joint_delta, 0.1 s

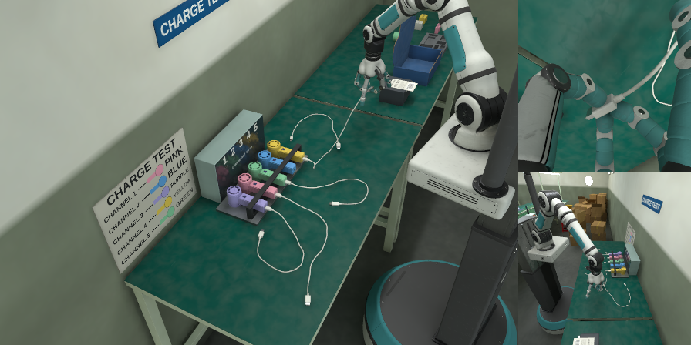R joints 26 34 99 0 47 -21, 553 -242 191, -1 0 -100, 100 -9 -1, 7, tips 0 -11 132, 90 -29 145, 7 10 132, -7 9 133, -90 -29 145. Torso joints 759. Base. Camera -248 1256 1218, 53 -54 -65, -75 -65 -7

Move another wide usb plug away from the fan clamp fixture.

R483468479500554482493t500507495i500500500m497494496r504493495l500500500 B500500500
